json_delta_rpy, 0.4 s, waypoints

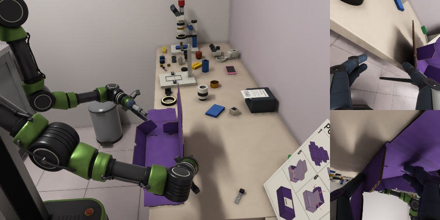R 641 -121 794, -30 68 -67, -82 -54 -19, 83, tips 0 -52 145, 12 48 145, -12 47 147. L 529 274 765, 75 -31 -58, 14 -78 61, 79, tips 0 48 146, 12 -47 147, -12 -47 146. Base. Camera 647 -809 1482, -2 85 -53, 100 -2 -8

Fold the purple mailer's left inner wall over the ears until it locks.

{"right": {"position": {"x": -4.1, "y": 2.4, "z": -13.5}, "rotation": {"roll": 0.7, "pitch": -2.0, "yaw": 0.9}, "grip": 0.64, "thumb": {"thumb_x": 0.0, "thumb_y": 3.2, "thumb_z": 0.9}, "index": {"index_x": 0.0, "index_y": 1.3, "index_z": 1.9}, "middle": {"middle_x": 0.0, "middle_y": 0.4, "middle_z": 0.0}}, "left": {"position": {"x": -2.6, "y": -29.9, "z": 40.9}, "rotation": {"roll": -14.8, "pitch": 13.4, "yaw": 2.6}, "grip": 0.63, "thumb": {"thumb_x": 0.0, "thumb_y": 0.8, "thumb_z": -1.0}, "index": {"index_x": 0.0, "index_y": -0.4, "index_z": 0.0}, "middle": {"middle_x": 0.0, "middle_y": -0.4, "middle_z": 0.0}}, "base": {"forward": 0.0, "left": -0.2, "turn_left": 0.0}}
